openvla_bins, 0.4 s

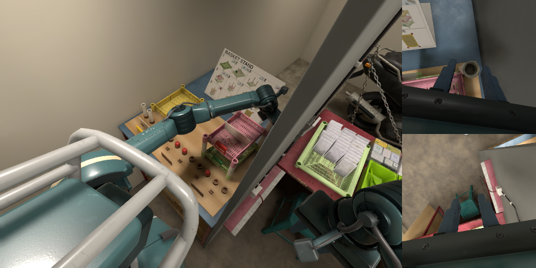R 210 208 388, -6 58 81, -59 -68 44, 32. L 313 -60 840, 43 35 83, 42 74 -52, 44. Base. Camera 897, 5 -58 -82

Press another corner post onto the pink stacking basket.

128 128 128 128 128 128 73 75 113 99 128 123 124 101 128 128 128
